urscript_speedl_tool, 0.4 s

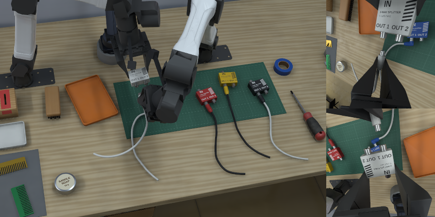R 17 1224 1028, 17 98 -9, -96 15 -25, 54. L 33 1233 935, -46 88 14, 87 42 25, 13. Camera 1374, 6 80 59, 100 -8 0

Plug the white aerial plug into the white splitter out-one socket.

speedl(in_tool([0.003, 0.079, -0.018, 0.01, 0.00, 0.00]), a=5) # right
rq_move(105) # right
speedl(in_tool([-0.005, -0.079, 0.035, 0.01, 0.02, -0.01]), a=5) # left
rq_move(246) # left
